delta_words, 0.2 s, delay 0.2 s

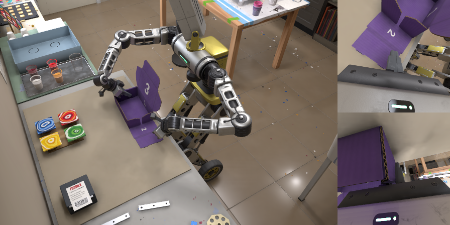R -230 1152 1243, 60 74 29, -44 0 90, 9. L -60 1144 962, -42 78 47, 63 -13 77, 0. Base. Camera 1196, 0 72 69, 100 0 0

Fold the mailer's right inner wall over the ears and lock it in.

R down 1 tipaway 0 close 9 L left 5 down 5 near 30 tipnear 4 ccw 23 tipright 15 open 1 B500500500
